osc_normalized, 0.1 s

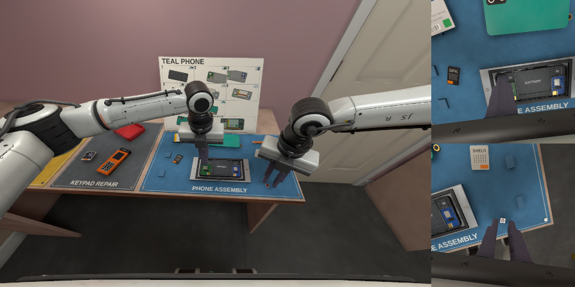R 372 -180 40, 0 0 -100, -47 -88 0, 21. L 458 41 33, 0 0 -100, -5 -100 0, 0. Base. Head 0 48. Camera 147 0 472, 67 0 -74, 0 -100 0

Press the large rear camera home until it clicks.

[0.000, 0.000, 0.000, 0.000, 0.000, 0.000, 0.67, 0.000, 0.002, -0.017, 0.000, 0.000, 0.000, 1.00, 0.000, 0.000, 0.000, 0.000, 0.000]
